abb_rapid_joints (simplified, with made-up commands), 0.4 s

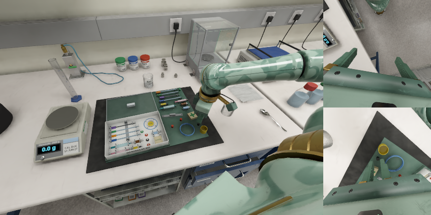R joints 119 82 -129 127 106 -87 43, 361 -374 58, 1 0 -100, -46 89 -1, 19. L joints 148 86 -120 128 -122 129 -149, 341 382 237, 0 -1 -100, -57 82 0, 110. Torso joints 295. Base. Camera 150 -43 504, 57 -37 -73, -54 -84 0
T_ROB_R: MoveAbsJ [119.1,81.9,-128.8,126.5,105.6,-86.7,43.0], v10, fine, tool0;
T_ROB_R: g_MoveTo 19.1;
T_ROB_L: MoveAbsJ [147.9,86.1,-119.7,128.0,-121.9,129.3,-148.9], v10, fine, tool0;
T_ROB_L: g_MoveTo 110.0;
Set_torso [295.2];
Set_base [0.0,0.0,0.0];

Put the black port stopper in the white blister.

T_ROB_R: MoveAbsJ [115.3,80.0,-129.7,125.6,101.1,-82.0,43.2], v60, fine, tool0;
T_ROB_L: MoveAbsJ [147.9,86.2,-119.7,128.0,-121.9,129.3,-148.9], v10, fine, tool0;
Set_base [-0.1,0.3,0.0];
